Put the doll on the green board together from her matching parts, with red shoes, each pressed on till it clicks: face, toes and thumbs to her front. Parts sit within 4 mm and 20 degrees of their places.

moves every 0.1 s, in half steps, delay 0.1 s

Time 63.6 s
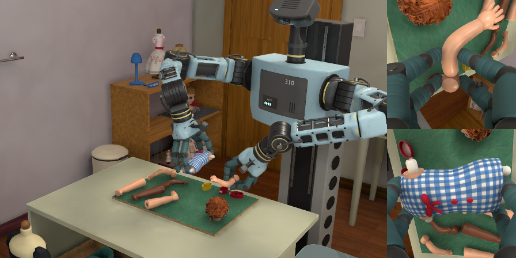C519 R509638597529596498436518425095t519442631i519554631m481557631r481447631e491581676 L537648588445575538436433539012t518513630i519484631m481483631r481515631e638586555

Ri502446492m502442492r502551492 L503462484530482534500
Ri502446492m502442492r502551492 L501464486530484534500
Ri502446492m502442492r502551492 L497464486532484534500
Ri502446492m502442492r502550492 L491466488532482534500
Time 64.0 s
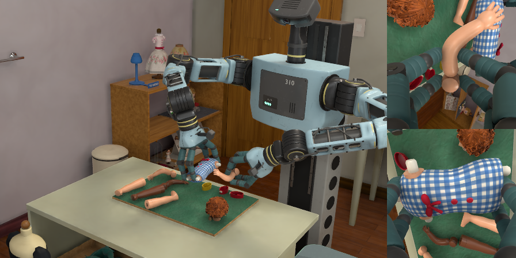C519 R513642594529596498436518425095t519442631i519554631m481557631r481447631e493583671 L536641586428554544449416518012t518513630i519484631m481483631r481515631e650593557

Ri502446492m502442492r502550492 L486470493530482532500
Ri502446492m502442492r502550492 L476480503524484529500
R500498502i502446492m502442492r502550492 L467494518517490519500i499542470m499543469r499459471
Ri502446492m502442492r502550492 L465504522
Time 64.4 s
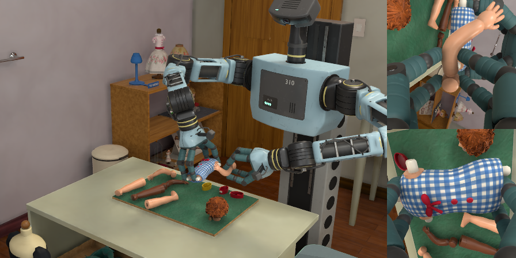C519 R513642594529596498436517425095t519442631i519554631m481557631r481447631e493583671 L534637585418536544461408503012t518513630i519484631m481483631r481515631e653597558

Ri502446492m502442492r502550492 L475504519
Ri502446492m502442492r502550492
Ri502446492m502442492r502550492 L496498506500498502500
Ri502446492m502442492r502550492
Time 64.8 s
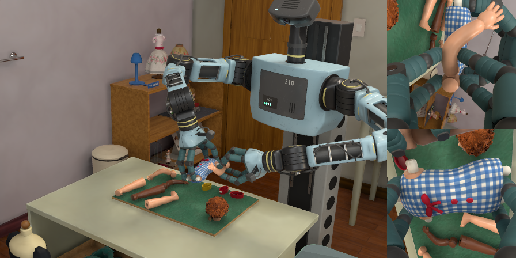C519 R512642593529596498436517425095t519442631i519554631m481557631r481447631e493583671 L530638587416533544464407499012t518513630i519485631m481483631r481515631e650600557

Ri502446492m502442492r502550492
Ri502446492m502442492r502550492 L500500502t501476487i499542469m499543469r499459471
Ri502446492m502442492r502550492
Ri502446492m502442492r502550492
Ri502446492m502442492r502550492 L498498502498502498500
Ri502446492m502442492r502550492 L494498500496506498500
